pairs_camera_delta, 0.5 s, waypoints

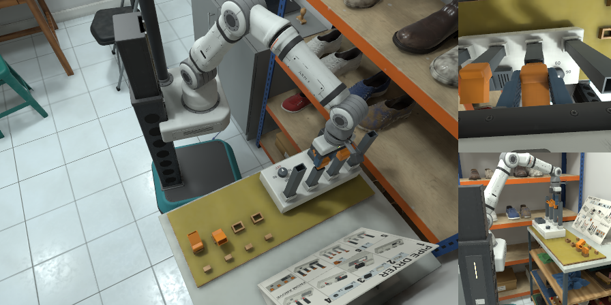R 286 23 935, -2 54 84, -89 38 -26, 35. Base. Camera 1044, 2 -53 -84

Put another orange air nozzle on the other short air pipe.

position x=+0 y=+9 z=+14 rotation rx=-0.5 ry=+0.0 rz=+0.0 grip=-35 | base forward=+0 left=+0 turn_left=+0.0
